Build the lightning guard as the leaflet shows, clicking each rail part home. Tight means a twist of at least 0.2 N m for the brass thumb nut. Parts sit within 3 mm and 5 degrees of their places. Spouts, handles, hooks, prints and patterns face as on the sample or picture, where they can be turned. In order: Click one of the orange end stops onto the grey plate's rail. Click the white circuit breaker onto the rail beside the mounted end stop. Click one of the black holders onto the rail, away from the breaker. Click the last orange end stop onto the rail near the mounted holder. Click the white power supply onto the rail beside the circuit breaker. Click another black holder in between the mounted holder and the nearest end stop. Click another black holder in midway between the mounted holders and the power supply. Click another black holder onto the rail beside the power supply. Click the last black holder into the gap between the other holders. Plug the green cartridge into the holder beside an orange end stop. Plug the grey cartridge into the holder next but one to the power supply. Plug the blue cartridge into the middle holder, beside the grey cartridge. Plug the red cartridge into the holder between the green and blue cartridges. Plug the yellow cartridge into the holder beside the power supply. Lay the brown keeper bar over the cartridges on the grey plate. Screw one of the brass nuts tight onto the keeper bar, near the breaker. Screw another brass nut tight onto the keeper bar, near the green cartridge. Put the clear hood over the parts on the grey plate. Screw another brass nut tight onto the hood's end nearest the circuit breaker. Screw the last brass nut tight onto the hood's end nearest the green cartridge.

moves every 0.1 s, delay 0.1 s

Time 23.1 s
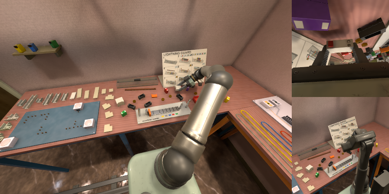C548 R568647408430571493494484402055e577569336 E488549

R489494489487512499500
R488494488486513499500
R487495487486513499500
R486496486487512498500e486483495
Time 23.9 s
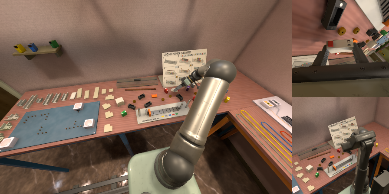C548 R557643397430571491458449425055e568555331 E488549

R485498486486513498500
R485497486487513498500
R486497485487512498500
R486497485487512499500
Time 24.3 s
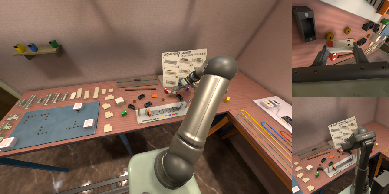C548 R550642390430571490443437447055e562549328 E488549

R486498486487512499500
R485497486487512498500
R486497486487513498500
R486497485487513498500
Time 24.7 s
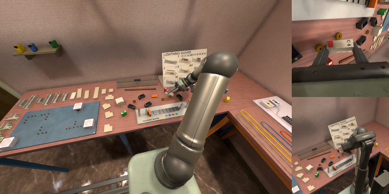C548 R544641384430571489434431472055e557544324 E488549

R486498485487512498500
R485498486487512498500
R485497486486512498500
R486497485486512498500
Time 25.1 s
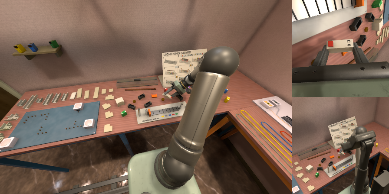C548 R538640377431571489429430500055e552539321 E488549

R486498485487513498500
R486497486487513498500
R485497486487512498500
R486497486487512498500
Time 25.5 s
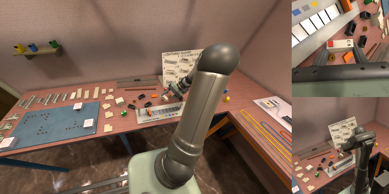C548 R531639371431571488429435528055e547535317 E488549

R486497485487513498500
R486497485487513498500
R485498486487512498500
R486498486487512498500
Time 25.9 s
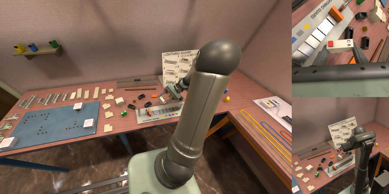C548 R525638364431571487435446554055e543532312 E488549

R486497486487512498500
R486497485487513498500
R485498486487513498500
R486498486487512497500
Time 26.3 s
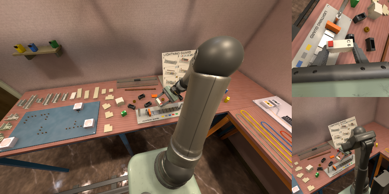C548 R519637358430571487446461575055e539529308 E488549

R487499486487512497500
R487500487487512498500
R488500488487512498500
R489502489487512498500
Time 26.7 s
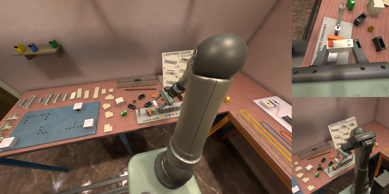C548 R513636352431571486461480590055e536527303 E488549

R491504490488512498500
R495505495491509498500
R498505497494506499500
R499503499497503499500
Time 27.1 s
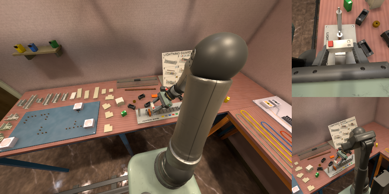C548 R509638348431570485476497597055e535526302 E488549

hold
hold
hold
R500507500
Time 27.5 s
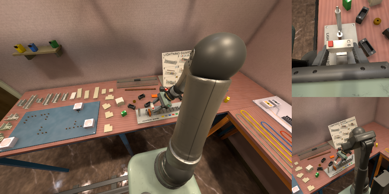C548 R509639348431571485479500598055e535526302 E488549

R500515500
R500518500
R500516500
R500512500
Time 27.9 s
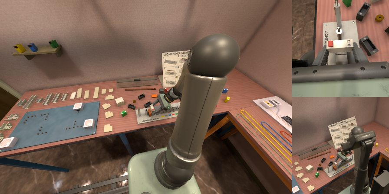C548 R509644348431571485479500598055e535528307 E488549

R500509500
R499508500
R499508500
R498509499
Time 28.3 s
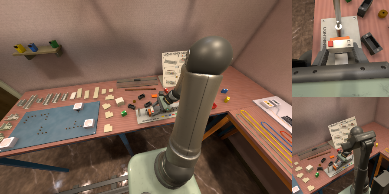C548 R508648348431571485479500598055e536530311 E488549

R496512499
R496512499
hold
R497508500
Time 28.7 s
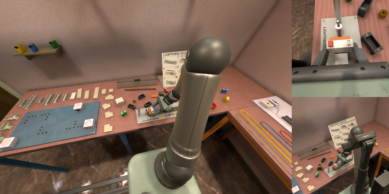C548 R508649348430570485479500598055e536531312 E488549

R499504500
R499503500
hold
hold
R499501500
R500499500
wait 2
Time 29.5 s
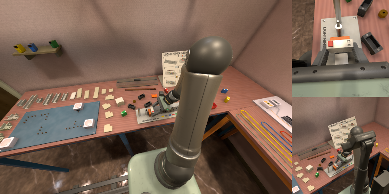C548 R509649348430570485479500598055e536530311 E488549

R500499500500500499511
hold
hold
hold
R500496500
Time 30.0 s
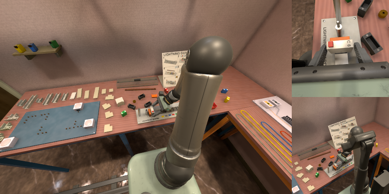C548 R509648348431571485479500598066e536530311 E488549

R500486500
R501474501501499500500
R502463501503497498500
R512463505506494496500
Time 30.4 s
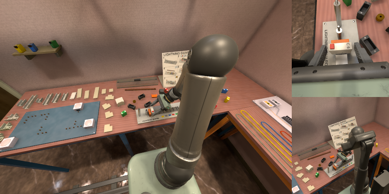C548 R509642348431571485478499598066e535527305 E488549

R530474513510491495500
R544486520510489494500
R548493522510489494500
R548497523509489494505
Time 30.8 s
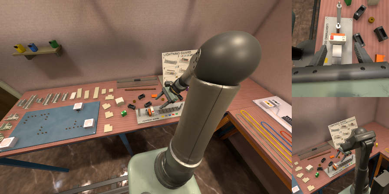C548 R520630353438578486466489593066e535524297 E488549

R549498523509489494500
R549497523509489494500
R549497522508490494500
R549498523508489494500
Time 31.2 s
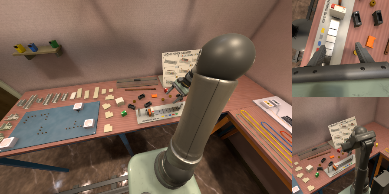C548 R542628363448584488449480584071e540527304 E488549

R549498523508489494500
R549497522508489494500
R549497522507488493500
R549497523507488493500
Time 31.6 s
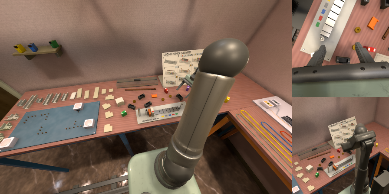C548 R564627373457590491434476571071e546532311 E488549

R549497523506489493500
R550497522506488493500
R549497523506488493500
R549497522506488493500
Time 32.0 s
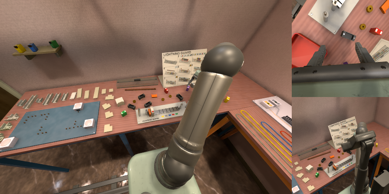C548 R586626384468595493420478555071e554539320 E488549

R549497522505488493500
R549497523505488493500
R549497523505487493500
R547502522504486493500
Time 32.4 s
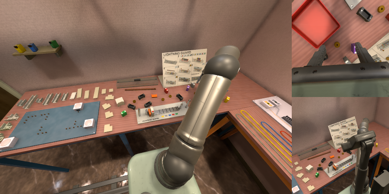C548 R607624394479598495409483538071e564549327 E488549

R544510520504486492500
R536522517504486491500
R525532511503486491500
R513535507503488493500
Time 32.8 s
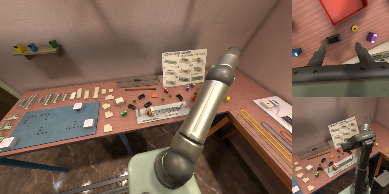C548 R626628402491600498402492516071e574564334 E488549

R505530503502491495500
R501518500501495496500
R499508500
hold
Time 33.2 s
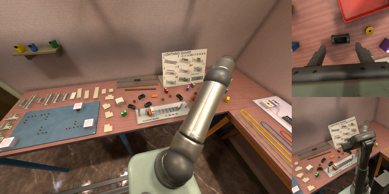C548 R630641404500600499400500502071e573565336 E488549

R500500500
hold
R500506500
R500518500
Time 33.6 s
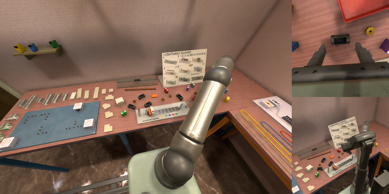C548 R630641404500600500400500502071e573565336 E488549

R500526500
R500526500
R500521500
R501515500
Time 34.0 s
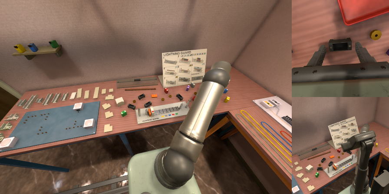C548 R630652404500600500400500502071e574568337 E488549

R500507500
R500502500
hold
R500500500500500500460
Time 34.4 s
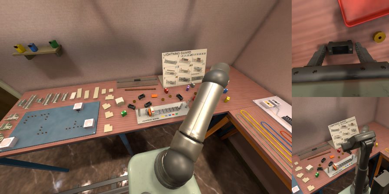C548 R630655404500600500400500502071e574569338 E488549

R500500500500500500460
R500500500500500500460
R500500500500500500490
R500500500500500500490
R500500500500500500490
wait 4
R500491500500501500500
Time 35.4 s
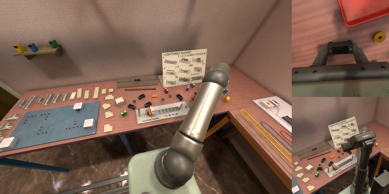C548 R630655404500600500400500502055e574569338 E488549

R500480500500503500500
R498466499500508500500
R493459496500513500500
R481462489500515500500
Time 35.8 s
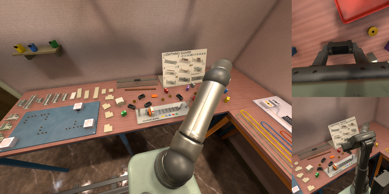C548 R629644404500600500401500511055e573566336 E488549

R468471482500516501500
R459480477500516500500
R456487475499515500500
R455491474499514501500
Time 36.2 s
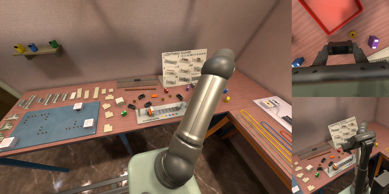C548 R615633395500600500406500534055e562550329 E488549

R455492474500514501500
R455491474500514500500
R455491475499514500500
R455492475499514500500
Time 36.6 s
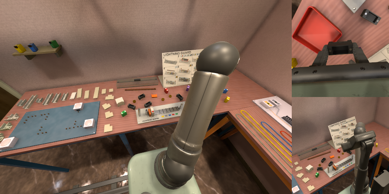C548 R595629384500600501416500554055e548536317 E488549

R455491475500514500500
R455491475500514501500
R456492475499514501500
R455492474499514500500
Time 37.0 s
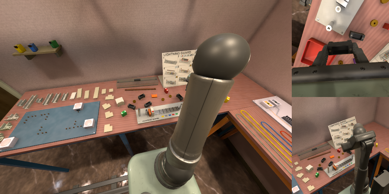C548 R575625373500600501429500571055e537527303 E488549

R455492474500514500500
R456495475500515501500
R458501477499516501500
R465515481499517500500
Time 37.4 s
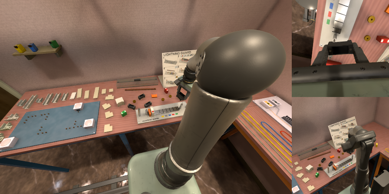C548 R558623363500600501444500583055e532521287 E488549

R475530486500518500500
R486541492500517501500
R495544497500514501500
R499536500500510500500
